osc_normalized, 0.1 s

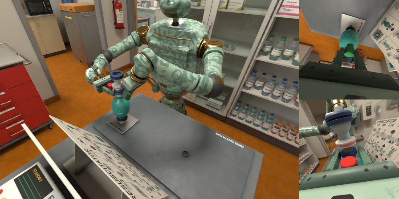R 559 2 225, 3 100 0, 100 -3 -1, 53. L 557 70 236, 2 -50 -86, 100 5 0, 31. Base. Camera 925 489 625, -62 -49 -61, -63 77 2

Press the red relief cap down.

[0.001, -0.013, 0.001, 0.000, 0.000, 0.000, 0.04, 0.000, 0.000, 0.000, 0.000, 0.000, 0.000, 0.44, 0.000, 0.000, 0.000]
